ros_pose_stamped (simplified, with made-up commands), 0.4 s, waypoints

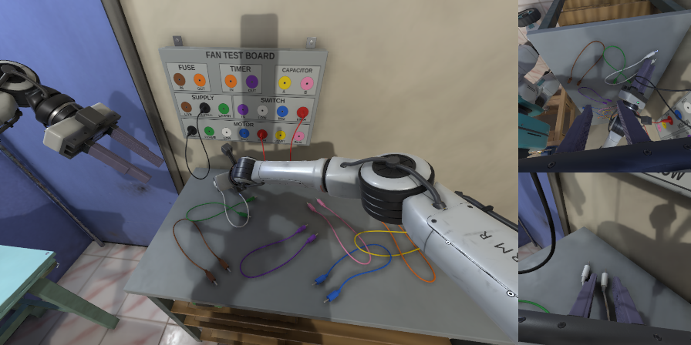R 678 119 17, 61 35 -71, 49 -87 0, 31. L 502 255 224, -6 -71 -71, 100 -9 0, 49. Base. Head 0 40. Camera 155 0 503, 77 0 -64, 0 -100 0
right_pose: {position: {x: 0.6784, y: 0.1187, z: 0.0170}, orientation: {x: -0.894, y: -0.235, z: -0.369, w: 0.097}}
right_gripper: {position: 0.0309}
left_pose: {position: {x: 0.5016, y: 0.2549, z: 0.2236}, orientation: {x: 0.682, y: 0.623, z: -0.281, w: 0.260}}
left_gripper: {position: 0.0486}
base: {forward: 0.0000, left: 0.0000, turn_left: 0.000}
head: {pan: 0.000, tilt: 0.698}

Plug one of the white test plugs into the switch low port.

right_pose: {position: {x: 0.6795, y: 0.1188, z: 0.0150}, orientation: {x: -0.894, y: -0.235, z: -0.370, w: 0.098}}
right_gripper: {position: 0.0000}
left_pose: {position: {x: 0.5019, y: 0.2550, z: 0.2233}, orientation: {x: 0.681, y: 0.623, z: -0.282, w: 0.260}}
base: {forward: 0.0002, left: 0.0001, turn_left: 0.000}
